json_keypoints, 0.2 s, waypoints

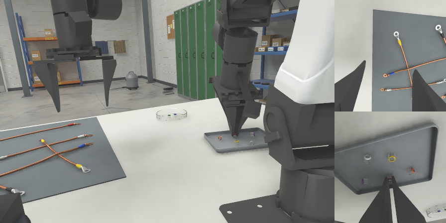R 293 -329 868, 34 -5 -94, 14 99 0, 7. L 270 -35 964, -2 -1 -100, -8 100 -1, 75. Camera -141 -97 1042, 95 -19 -26, -21 -98 -6
{"right": {"points": [252.0, -322.6, 980.3, 291.1, -341.9, 867.7, 294.7, -315.3, 867.6]}, "left": {"points": [271.7, -34.0, 1083.7, 266.0, 12.5, 963.5, 273.5, -82.2, 964.0]}}

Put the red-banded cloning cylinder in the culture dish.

{"right": {"points": [252.1, -322.7, 986.9, 291.9, -338.6, 874.3, 294.6, -318.8, 874.3]}, "left": {"points": [271.5, -34.1, 1083.7, 265.8, 12.4, 963.5, 273.2, -82.3, 964.0]}}
